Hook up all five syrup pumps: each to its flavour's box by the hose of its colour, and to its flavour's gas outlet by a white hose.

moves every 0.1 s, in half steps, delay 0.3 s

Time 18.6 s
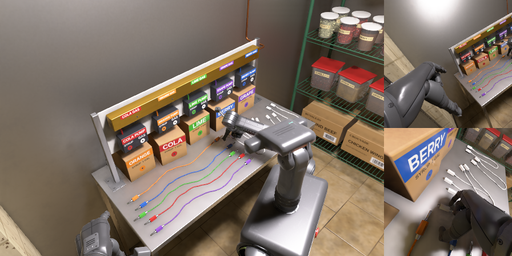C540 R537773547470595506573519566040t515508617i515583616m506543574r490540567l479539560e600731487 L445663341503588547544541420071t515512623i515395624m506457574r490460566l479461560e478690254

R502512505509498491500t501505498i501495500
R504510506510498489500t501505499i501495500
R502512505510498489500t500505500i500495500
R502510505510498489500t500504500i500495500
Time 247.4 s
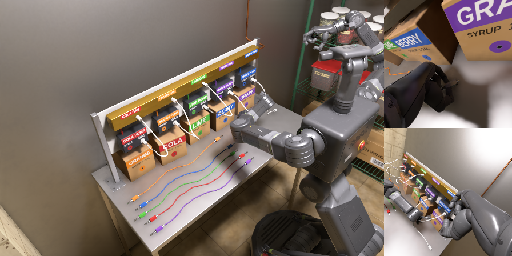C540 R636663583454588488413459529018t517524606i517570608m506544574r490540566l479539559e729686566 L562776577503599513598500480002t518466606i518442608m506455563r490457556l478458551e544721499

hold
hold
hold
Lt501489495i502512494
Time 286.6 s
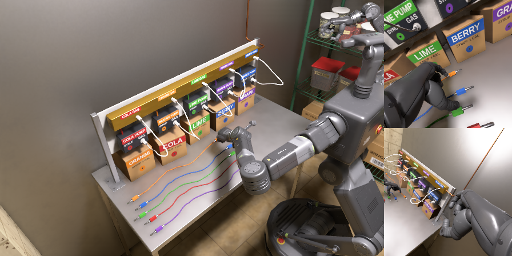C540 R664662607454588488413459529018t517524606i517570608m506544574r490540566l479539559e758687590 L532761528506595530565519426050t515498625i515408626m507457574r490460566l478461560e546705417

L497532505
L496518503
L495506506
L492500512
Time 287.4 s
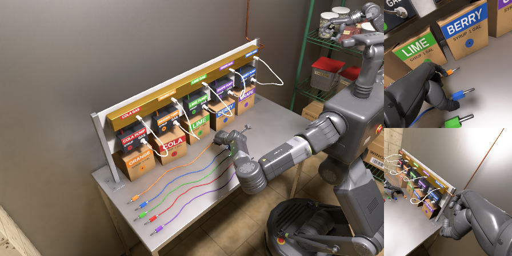C540 R664663607454588488413459529018t517524606i517570608m506544574r490540566l479539559e758686590 L529771534506595530565519426051t515499625i515408626m507457574r490460566l478461560e544712424

L492500507
hold
hold
hold
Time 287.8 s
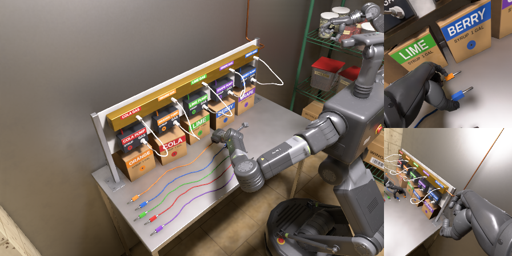C540 R664663607454588488413459529018t517524606i517570608m506544574r490540566l479539559e758686590 L526771538507595530564519426051t515499624i515408626m507457574r490460566l478461560e543714428

L502500496t500498500i500503499
L505502496t500496496i500504496
L505506494t500496495i500505493
L505508496t500495493i500504492
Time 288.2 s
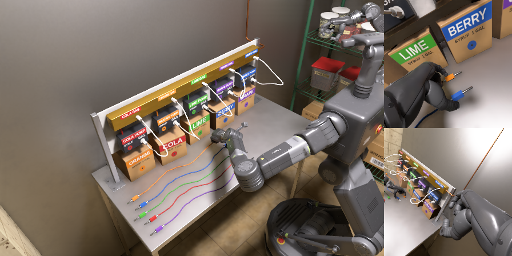C540 R664663607454588488413459529018t517524606i517570608m506544574r490540566l479539559e758686590 L525771538506595530564519426051t515498624i515408626m507457574r490460566l478461560e543714428

L505506496t500497494i500504492
L506508496t500494491i500505493
L506512496496500495500t500495491i500505492
L506514496492502494500t500495492i500504494
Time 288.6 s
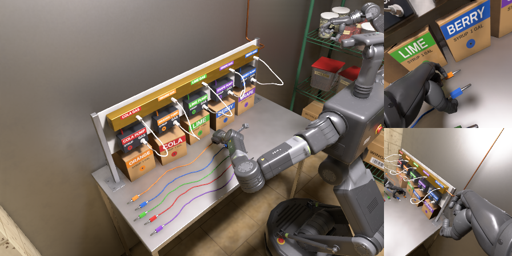C540 R664663607454588488413459529018t517524606i517570608m506544574r490540566l479539559e758686590 L527773537506595530564519426042t515493619i516415619m507457574r490460566l478461560e543714427

L505512496490504493500t501496495i501504496
L506512496488506492500t501495498i501504499
L505510498489506490500t501495499i501505500
L504510497489504490500t500495499i500505500
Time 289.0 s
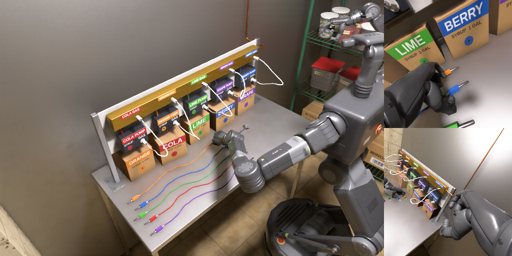C540 R664663607454588488413459529018t517524606i517570608m506544574r490540566l479539559e758686590 L528775536509596528564516425032t515486609i516421609m507457574r490460566l478461560e543715427

L503510495490504493500t500496500i500505500
L505508496490504493500i500505500
L505504496t501498500i501505500
L505502496496502498500i501505500
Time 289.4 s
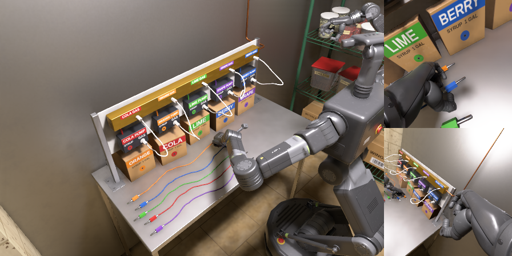C540 R664663607454588488413459529018t517524606i517570608m506544574r490540566l479539559e758686590 L530777535516597520562506422023t516480606i517427608m507457574r490460566l478461560e542714429

L502502496t501497500i501505500
Lt500497501i500505500
Lt500496501i500505501
Lt500496500i500505500
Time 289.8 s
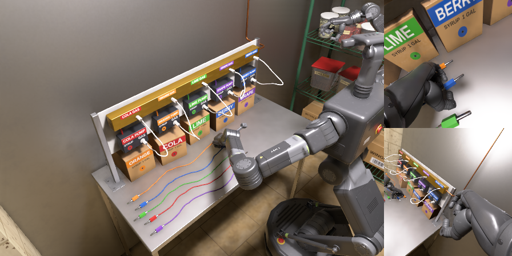C540 R664663607454588488413459529018t517524606i517570608m506544574r490540566l479539559e758686590 L530778534519597515561500421016t517476606i517433607m507457574r490460566l478461560e542714430

Lt500496500i500505500
Lt500496500i501505500
Lt500497499i501504498l501500499
Lt501492496i502508495m500500498r500500497l501499498
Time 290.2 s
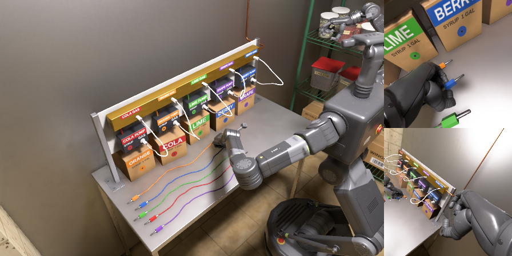C540 R664663607454588488413459529018t517524606i517570608m506544574r490540566l479539559e758686590 L531778534519597514560500420009t517472606i518439608m507457574r490460566l478461560e542714430

Lt502487493i503513491m500500497l501500497
Lt501487494i502513492m500500497r500500497l501500497
Lt501491496i502511495m500500497r500500497l501500497
Lt500493497i500509497m500500497r500500497
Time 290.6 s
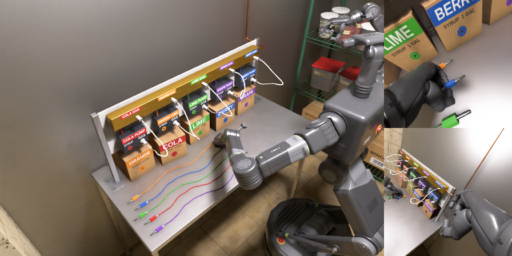C540 R664663607454588488413459529018t517524606i517570608m506544574r490540566l479539559e758686590 L531778534519597514560500420005t518470606i519441608m507457573r490460565l479461559e542714430

Lt501491495i498511495m500500497r500500497l500500498
Lt501494497i500508497m500500499r500500499l500500499
Lt500499499i502503499m500500501r500500501l500500501
Lt500501500i503500500m500500502
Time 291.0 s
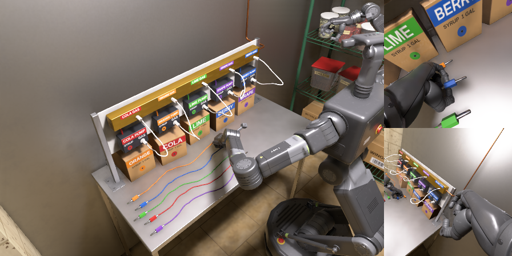C540 R664663607454588488413459529018t517524606i517570608m506544574r490540566l479539559e758686590 L531778534519597515560500420003t517468606i520442607m507457569r490460561l479461555e542714430

Lt500502499i502500499
Lt500503500i501499499
Lt500503500i501498499
Lt499507500i500492500m500500501r500500501l500500501
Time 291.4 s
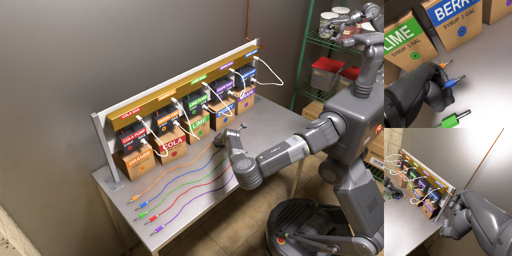C540 R664663607454588488413459529018t517524606i517570608m506544574r490540566l479539559e758686590 L531778534519597515560500420004t517468607i519441608m507457569r490460561l479461555e542714430

Lt499510502i498490501m500500503r500500502l500500502
Lt499510502i497493501m500500503
Lt499507501i497497500m500500503r500500502l500500502
Li498500500r500500502l500500502
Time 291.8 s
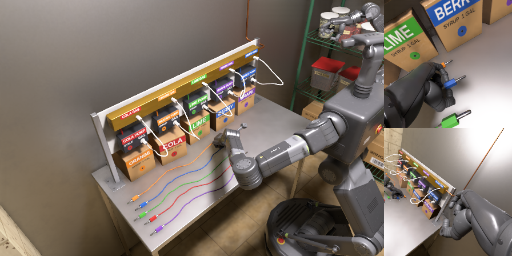C540 R664663607454588488413459529018t517524606i517570608m506544574r490540566l479539559e758686590 L531779534519597514560500420008t518471606i521438607m507457570r490460561l479461556e542714430

Lr500500502
Li499500500
Lt499499500r500500501
Lt500496500
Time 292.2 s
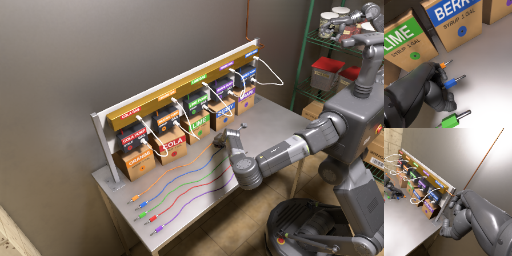C540 R664663607454588488413459529018t517524606i517570608m506544574r490540566l479539559e758686590 L531778534519597514560500420022t517480606i518430608m507457574r490460565l478461559e542714430

hold
L498504499t500496499i501505498
Lt501491498i502510496m500500497r500500497l500500498
Lt500501501i500499501m500500499r500500499l501500500
Lt500501501i499495502m500500501r500500501
Ll500500502
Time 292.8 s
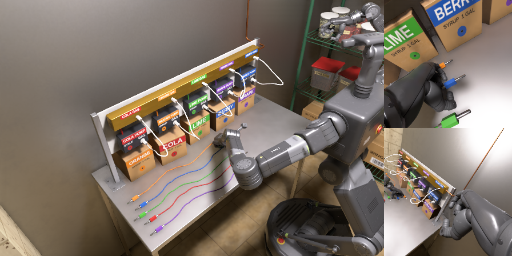C540 R664663607454588488413459529018t517524606i517570608m506544574r490540566l479539559e758686590 L531779533519597514560500420017t517477605i518433606m507457574r490460566l478461559e542714430

L500502500t500503502i500500501l500500501
Lt500497501i500504500
Li500504501
Li500505500
Lt500497500i500505500
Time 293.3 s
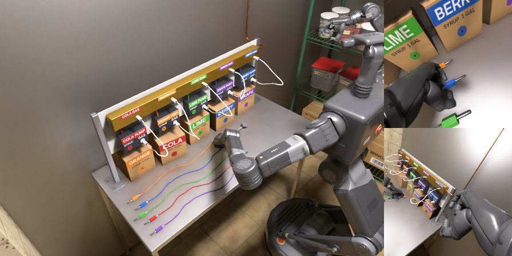C540 R664663607454588488413459529018t517524606i517570608m506544574r490540566l479539559e758686590 L531779534519597515560500420016t517475605i517431607m507457574r490460566l479461560e542714430

Lt500497500i501505500
Li500505500
Lt500498501i500502500
Lt500497499i500503498r500500499l500500499
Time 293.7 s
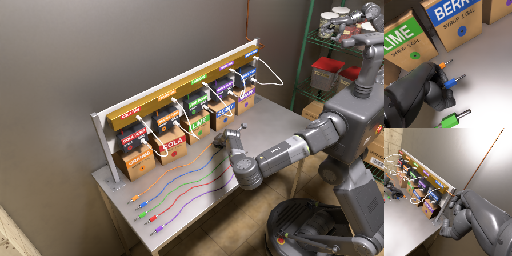C540 R664663607454588488413459529018t517524606i517570608m506544574r490540566l479539559e758686590 L531778533519597515560500420011t517472606i518436608m507457574r490460566l479461560e542714430

Lt501491496i502508495m500500497r500500497l500500497
Lt501487493i503513492
Lt501488494m500500497r500500497l501500497
Lt501487494i501514494m500500497r500500497
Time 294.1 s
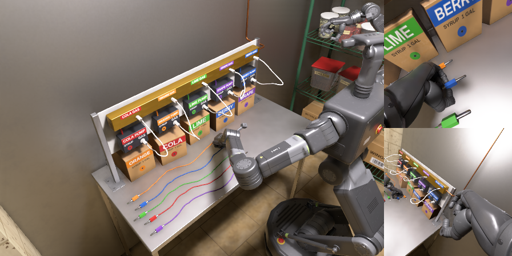C540 R664663607454588488413459529018t517524606i517570608m506544574r490540566l479539559e758686590 L531778534519597515560500420006t518470606i518440608m507457574r490460566l479461559e542714430

Lm500500497r500500497l501499498
Lt502487494i498513494m500500497r500500497l500499498
Lm500500497r500500497l500500498
Lt504487493i495513493m500500497l500500498
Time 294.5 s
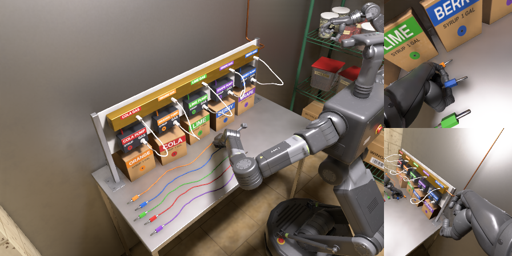C540 R664663607454588488413459529018t517524606i517570608m506544574r490540566l479539559e758686590 L531779534519597515560500420003t517467605i523442606m507457570r490460562l479461556e542714430

Lt505487493m500500497r500499498l500499498
hold
L503500495m500499498r499499499l500499499
L515492483
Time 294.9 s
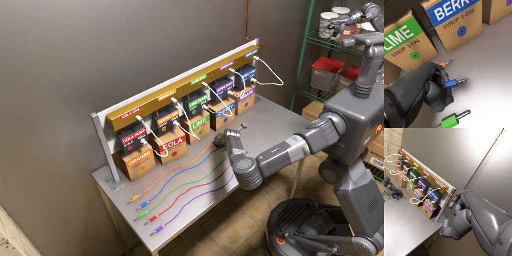C540 R664663607454588488413459529018t517524606i517570608m506544574r490540566l479539559e758686590 L531778534519597515560500420002t516466606i521442607m507457567r491460559l479460554e542714430

L527484473m500499499r499499499l500499499
L537472467t503490494i500511494m500499499
L546466467501498498500t502494496i499507497r500499499
L550464472499496493500t502495497i499506498r500499499
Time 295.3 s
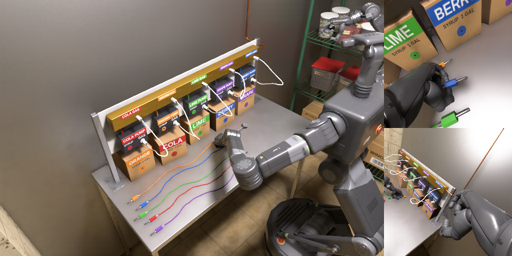C540 R664663607454588488413459529018t517524606i517570608m506544574r490540566l479539559e758686590 L532778532519597514560500420003t518467606i521442607m507456563r490459557l478459552e542713429

L549466478498492486500r500498499
L543468486498486481500i501507497
L539470493498482477500
L539470498497480471500
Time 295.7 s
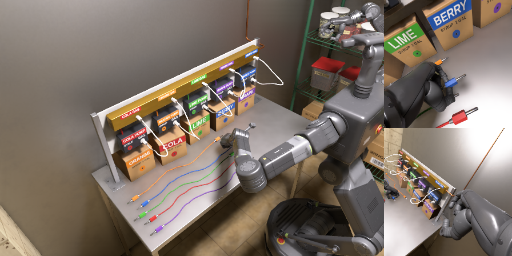C540 R664662607454588488413459529018t517524606i517570608m506544574r490540566l479539559e758686590 L541772526521597515562499421004t520467606i519441608m507455563r490458556l478458551e544708422

L538472500496478469500
L535472502498478470500t500495497
L533474506498478470500
L532474508496478469500
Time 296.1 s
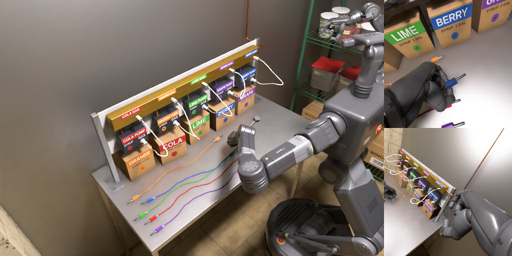C540 R664663607454588488413459529018t517524606i517570608m506544574r490540566l479539559e758686590 L550766524532593517569490428004t520467607i519441608m507455563r490457556l478458551e545705420

L531476509496478469500
L533476510496476469500e493494510
L532478512498476470500e495498511
L529478513498478470500
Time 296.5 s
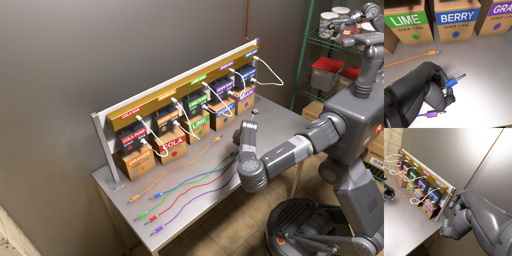C540 R664663607454588488413459529018t517524606i517570608m506544574r490540566l479539559e758686590 L558760524549585521575472440004t520467607i519441608m507455563r490457556l478458551e544705421

L528478515496478469500
L528478516497478467500
L528478516497476467500
L526480516496476469500
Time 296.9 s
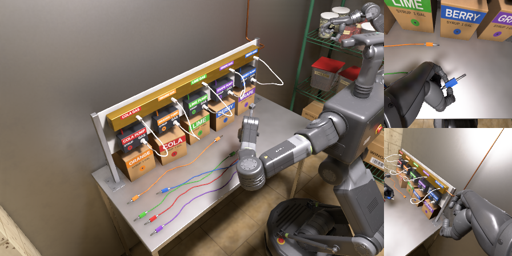C540 R664662607454588488413459529018t517524606i517570608m506544574r490540566l479539559e758686590 L565755527562573529576454454004t520467607i519441608m507455563r490457556l478458551e543705423

L527478518498476470500
L527478521498478470500
L527480521499478468500t499495497
L527480523497476467500
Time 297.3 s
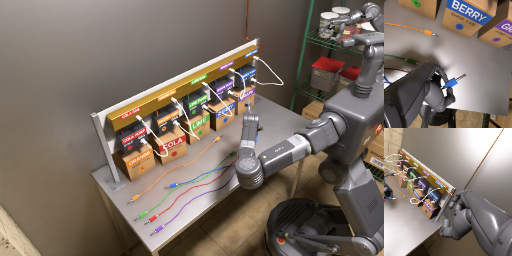C540 R664663607454588488413459529018t517524606i517570608m506544574r490540566l479539559e758686590 L572750530572558539569436468004t520467607i519441608m507455563r490457556l478458551e542707426

L527480523496476469500
L526478524498476470500
L527478527498478470500
L525478531496478469500
